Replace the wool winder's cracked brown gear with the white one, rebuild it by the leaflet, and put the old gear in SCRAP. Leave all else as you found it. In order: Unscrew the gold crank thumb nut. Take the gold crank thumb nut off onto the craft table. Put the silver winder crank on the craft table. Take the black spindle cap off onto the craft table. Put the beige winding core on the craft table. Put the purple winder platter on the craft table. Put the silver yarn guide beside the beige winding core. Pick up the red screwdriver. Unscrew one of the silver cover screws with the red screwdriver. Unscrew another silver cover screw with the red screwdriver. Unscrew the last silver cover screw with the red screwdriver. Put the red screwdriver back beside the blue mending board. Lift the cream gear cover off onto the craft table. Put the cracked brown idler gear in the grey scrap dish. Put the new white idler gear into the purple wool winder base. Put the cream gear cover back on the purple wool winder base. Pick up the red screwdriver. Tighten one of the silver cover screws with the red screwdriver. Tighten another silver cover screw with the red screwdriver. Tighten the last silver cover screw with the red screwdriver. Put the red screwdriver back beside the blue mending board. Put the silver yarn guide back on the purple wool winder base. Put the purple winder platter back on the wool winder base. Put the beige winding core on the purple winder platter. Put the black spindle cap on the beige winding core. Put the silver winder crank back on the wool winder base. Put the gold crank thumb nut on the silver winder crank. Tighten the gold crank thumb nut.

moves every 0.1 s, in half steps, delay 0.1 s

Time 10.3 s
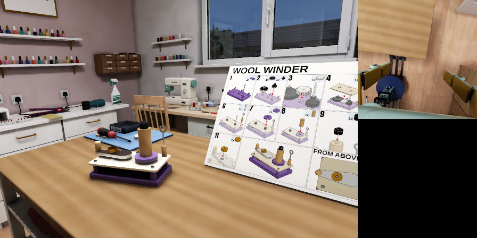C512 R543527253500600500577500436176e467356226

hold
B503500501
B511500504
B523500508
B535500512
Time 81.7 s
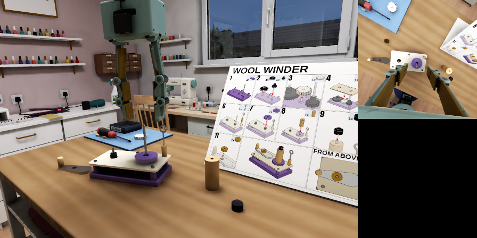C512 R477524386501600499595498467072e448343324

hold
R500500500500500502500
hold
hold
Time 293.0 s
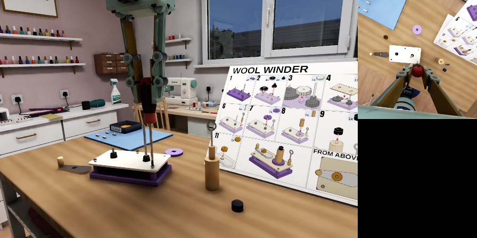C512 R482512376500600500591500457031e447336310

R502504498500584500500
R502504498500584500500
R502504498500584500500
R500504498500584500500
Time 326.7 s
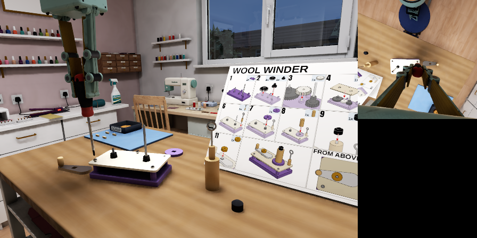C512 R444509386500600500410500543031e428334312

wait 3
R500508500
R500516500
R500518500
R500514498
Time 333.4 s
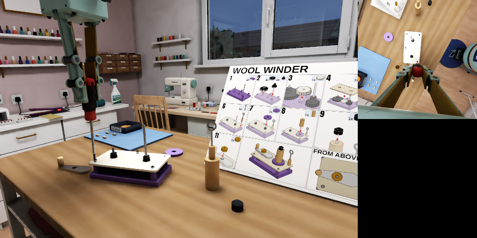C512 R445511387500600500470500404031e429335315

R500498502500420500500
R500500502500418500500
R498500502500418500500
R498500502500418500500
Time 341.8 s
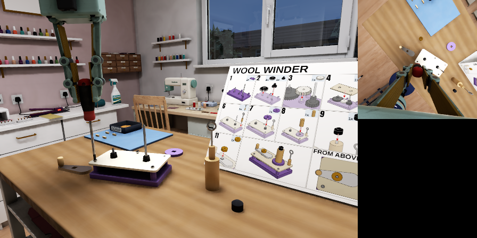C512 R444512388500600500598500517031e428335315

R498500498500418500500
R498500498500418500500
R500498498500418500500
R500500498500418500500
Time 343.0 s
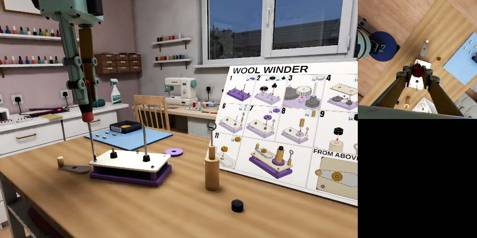C512 R443512387500600500522500598031e428335315

R500504500500584500500
R500504502500584500500
R500504502500584500500
R502504502500584500500
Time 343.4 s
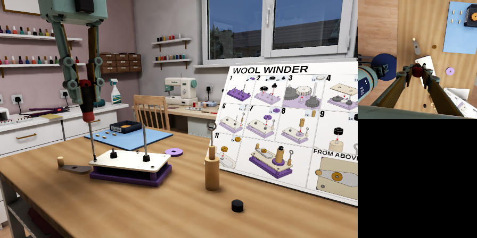C512 R443512387500600500574500568031e428335315

R502504500500584502500
R502504500500586502500
R502504500500586500500
R502504500498584500500
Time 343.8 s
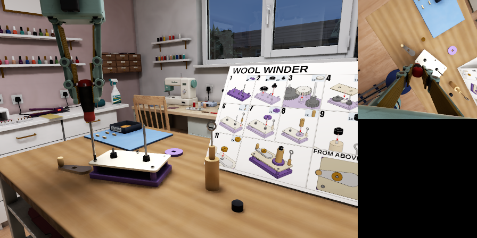C512 R444512388500600501599500513031e428335316

R502504500498584500500
R502504500500584500500
R502504498500584500500
R502504500500584500500
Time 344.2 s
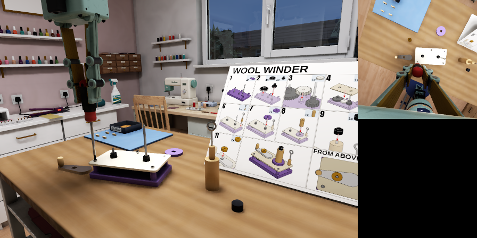C512 R444512388500600500589500454031e428335316

R502504500500584502500
R502504498500584500500
R502504498500584500500
R502504498500584500500
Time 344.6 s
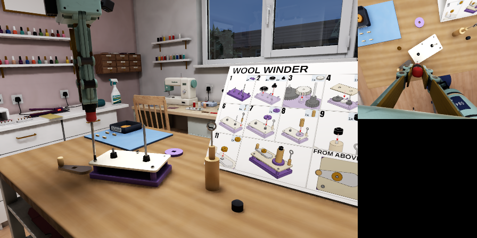C512 R444512388500600500546500411031e429335316

R500504498498586500500
R500504498500586500500
R500504498500584500500
R500504498500584502500
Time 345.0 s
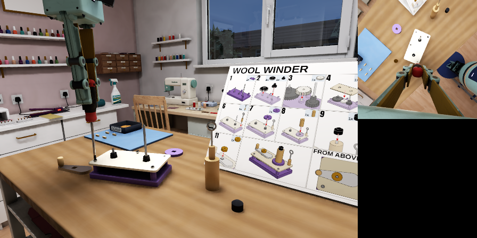C512 R444512387501600500486500401031e428335315

R500504498500584502500
R500504498500584502500
R500504498500584500500
R498504498500584500500
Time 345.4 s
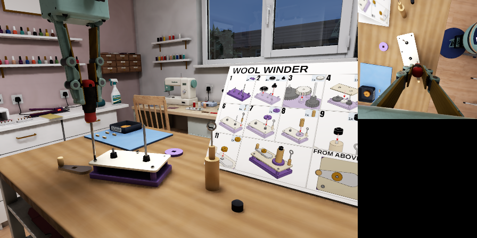C512 R444512387500600500432500427031e429335315

R498504498500584500500
R498504498500586502500
R500504498500582502500
R500504498500556500500
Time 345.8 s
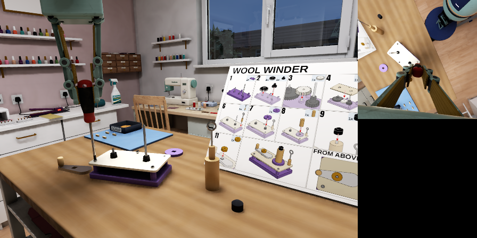C512 R444512386500600500402500479031e428335315

R500504500500524500500
R500504500
R500504500500502500500
R500504498500502500500
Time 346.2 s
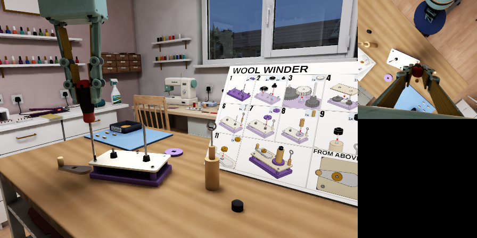C512 R444512386500600500400500504031e429335315

hold
R500500500
R500496500500498500500
R500496500500474500500
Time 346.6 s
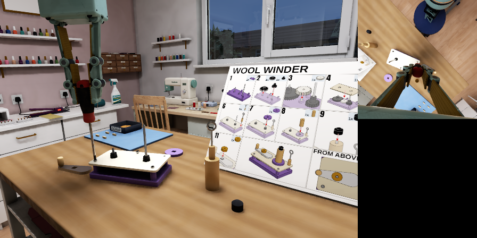C512 R444512386500600500400500504031e429335315

R502496500500440500500
R502500500500422500500
R502500502500418500500
R502500502500418500500
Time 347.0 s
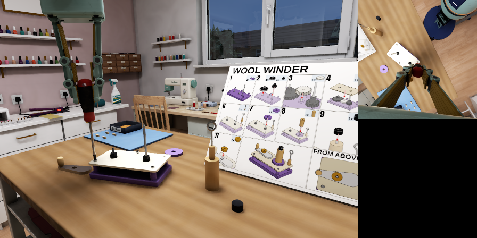C512 R444512386500600500405500468031e428335315

R502500502500418500500
R500500502500418500500
R500500502500418500500
R500498502500418500500
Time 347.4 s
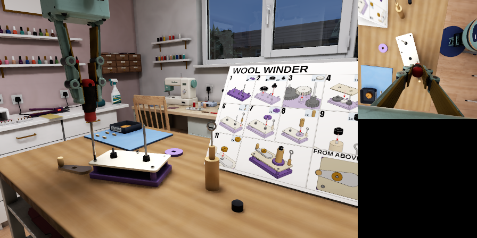C512 R445512387500600500441500420031e429335315

R500498502500418500500
R500500502500418500500
R500500502500418500500
R500500502500418500500
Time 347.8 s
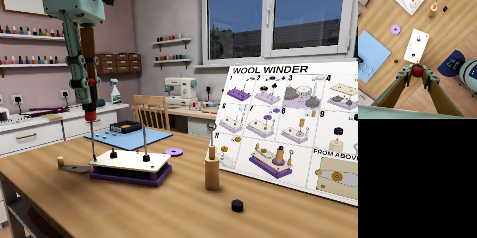C512 R445512387500600500498500400031e429335315

R498500502500418500500
R498500502500418500500
R498498500500418500500
R498498500500418500500
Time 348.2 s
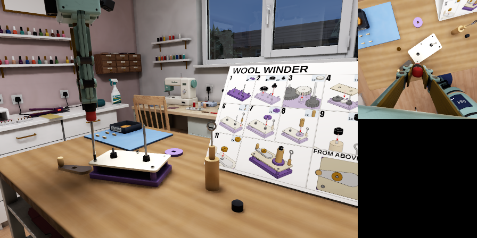C512 R444512388500600500555500417031e429335315

R498500500500418500500
R498500502500418500500
R498500500500418500500
R498500500500418500500
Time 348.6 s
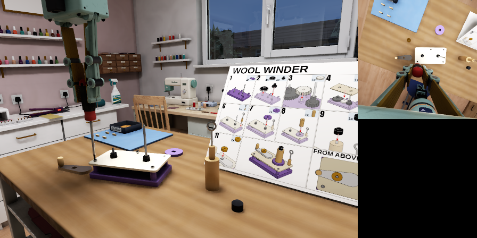C512 R444512388500600500593500464031e428335315

R498500500500418500500
R498500500500418500500
R498500498500418500500
R498498498500418500500
